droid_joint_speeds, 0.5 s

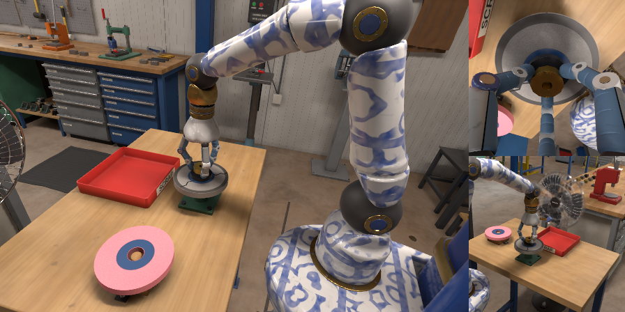R joints -14 12 -21 108 5 61 161, 462 -28 120, 0 0 -100, -98 -19 0, 38, tips 0 -26 147, 23 13 147, -24 15 148. Torso joints 495. Base. Camera 192 469 503, 29 -80 -52, -92 -38 8

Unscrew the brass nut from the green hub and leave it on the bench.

[0.04, 0.00, 0.04, 0.00, -0.01, 0.00, -0.32, 0.86, 0.000, 0.035, -0.020, -0.044, -0.025, -0.027, 0.046, -0.028, -0.031, 0.000, 0.000, 0.000, 0.000]
